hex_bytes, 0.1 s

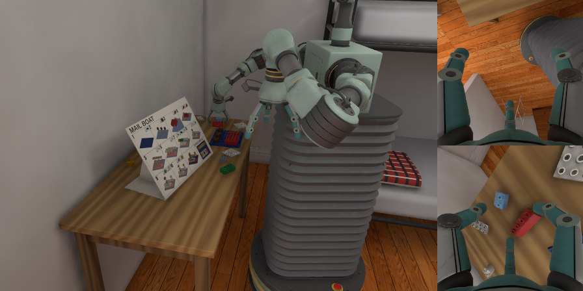R 6 670 1716, -2 87 50, 3 50 -87, 89, tips 0 -53 147, 45 26 147, -46 26 147. L 162 371 861, 0 100 0, -2 0 100, 142, tips 0 82 147, 71 -41 147, -71 -41 147. Base. Camera 714, 1 44 90, 100 -2 0

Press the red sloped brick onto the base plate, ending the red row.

8008008008008008005E9800800800800800800800800800800800800800800800000800800800800800800800800800800800800
